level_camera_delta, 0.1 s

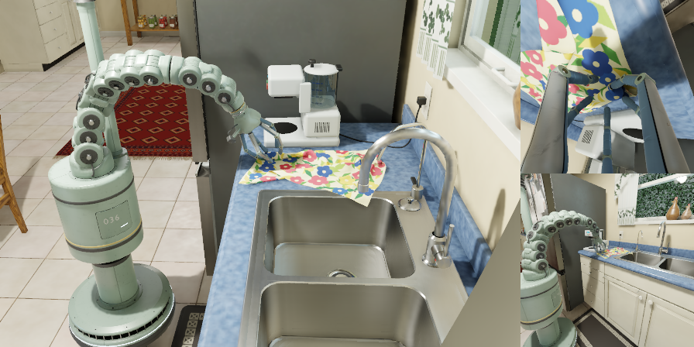R 19 747 1452, 49 86 16, 6 -21 98, 62, tips 0 -37 191, 21 -7 191, 22 30 192, -22 30 191, -35 -11 191. Camera 1707, -1 49 87, 100 2 0

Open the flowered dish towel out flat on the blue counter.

R500500499500500500498t500500500i497501501m500500500r503496501l504502501
